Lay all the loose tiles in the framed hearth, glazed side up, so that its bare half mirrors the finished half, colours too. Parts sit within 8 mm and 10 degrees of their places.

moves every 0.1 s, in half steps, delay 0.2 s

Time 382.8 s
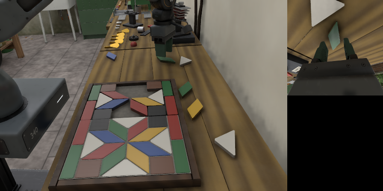C530 R515581479501600500453500412047e450501433

R502518501
R502526501500500500488
R502526501
R500518500
hold
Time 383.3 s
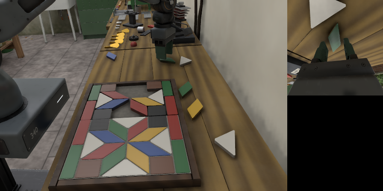C530 R515584479501600500453500412047e451503434

hold
hold
R501500498500500500490
hold
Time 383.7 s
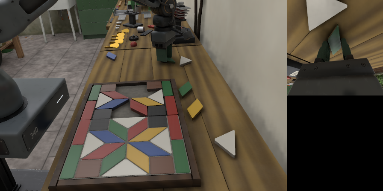C530 R515586479501600500453500412035e451504434

hold
hold
R500490500500500500493
R500470500
R496452492500500500504
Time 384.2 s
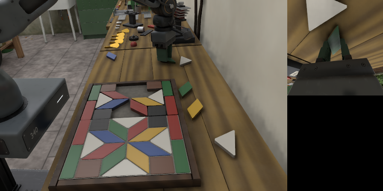C530 R515585479501600500453500412030e451503434

R487446476500504500500
R475458456499508502500
R463476436497510503500
R455492423496510505500
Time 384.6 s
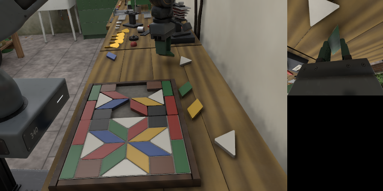C530 R513576474501600500450500413030e448495430

R450498413494510504500
R447498408494510504500
R446498405494510504500
R448498406496510505500
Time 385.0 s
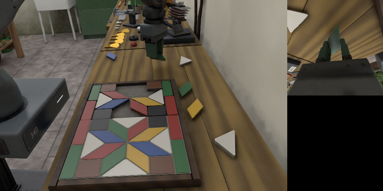C530 R503575457498600497444496417030e441484421

R446498405496512505500
R445498407494512504500
R447498408495510502500
R450504411495510502500
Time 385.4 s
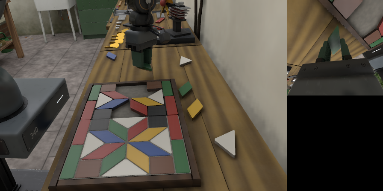C530 R492575437495600494438492422030e433475412

R454512419495510502500
R463518436494510504500
R471518450495508502500
R483512469497506501500
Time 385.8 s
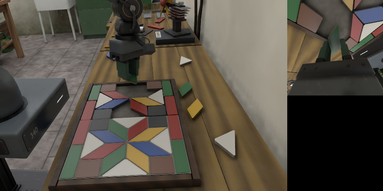C530 R482577420492599492432489427030e427471405

R492506487
R499500497
hold
hold
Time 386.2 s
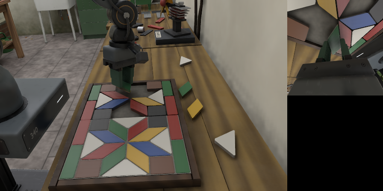C530 R480579416491599491430487429030e427470404

R500502500497500501500
R499508502497500503500
R499510502494500504500
R500512500
R500512500
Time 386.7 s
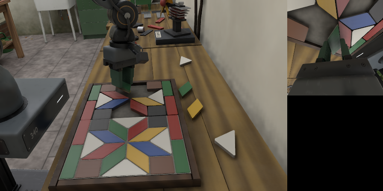C530 R480580416491599490431486429030e427471404

R500512500
R498510499
R497510497
R497508497500500500510
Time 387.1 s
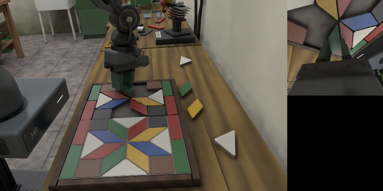C530 R480582416489599488431484430030e430472405

R499504497500500500504
hold
hold
hold
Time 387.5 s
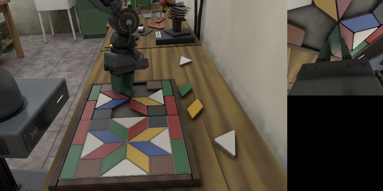C530 R480584416489599488431484430030e430472405

hold
hold
hold
R500484500
R499470504502500501513
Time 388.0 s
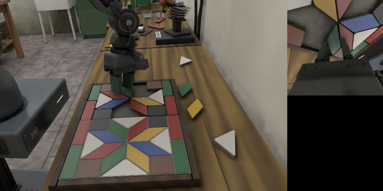C530 R480584416489599488431484430034e430472405

R496464518503500499500
R494468536501502496500
R488480559501504496500
R484492577503504497500
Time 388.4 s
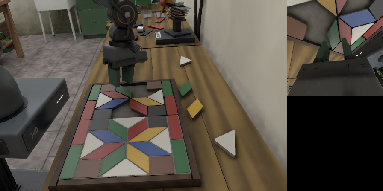C530 R479578418490599489431485430043e427471405

R481500591503504497500
R481502599504504495500
R479502603506504496500
R479502603506504496500
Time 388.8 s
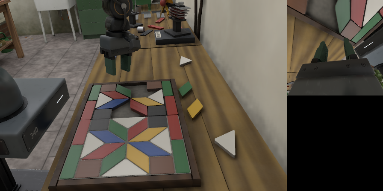C530 R475576435492599491428488432047e424470409

R480502601506504496500
R479502603506504496500
R479502603505504498500
R479502603503504497500
